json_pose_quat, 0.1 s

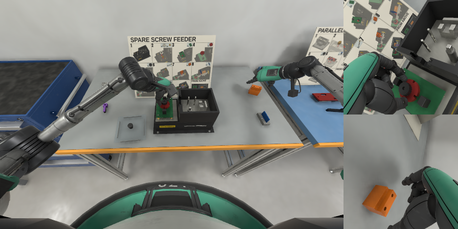R 624 -478 970, 47 -32 -82, 40 91 -12, 63, tips 15 -7 124, 15 100 126, 6 43 74, -10 40 66, -21 39 59. L 442 32 1031, 2 0 -100, -87 48 -1, 13, tips 6 -27 125, 23 -66 126, 6 -44 73, -10 -42 64, -21 -40 58. Base. Head 0 52. Camera 86 0 1414, 60 0 -80, 0 -100 0
{"right": {"position": [0.624, -0.478, 0.970], "rotation": [0.274, 0.180, 0.938, -0.116], "gripper": 0.063, "thumb": [0.015, -0.007, 0.124], "index": [0.015, 0.100, 0.126], "middle": [0.006, 0.043, 0.074], "ring": [-0.010, 0.040, 0.066], "little": [-0.021, 0.039, 0.059]}, "left": {"position": [0.442, 0.032, 1.031], "rotation": [0.008, -0.508, 0.862, -0.004], "gripper": 0.013, "thumb": [0.006, -0.027, 0.125], "index": [0.023, -0.066, 0.126], "middle": [0.006, -0.044, 0.073], "ring": [-0.010, -0.042, 0.064], "little": [-0.021, -0.040, 0.058]}, "base": [0.000, 0.000, 0.000], "head": [-0.001, 0.907]}

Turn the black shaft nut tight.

{"right": {"index": [0.015, 0.099, 0.126], "ring": [-0.010, 0.040, 0.065]}, "left": {"position": [0.443, 0.032, 1.031], "gripper": 0.014, "thumb": [0.016, -0.028, 0.124], "index": [0.015, -0.065, 0.125], "middle": [0.006, -0.044, 0.072]}}
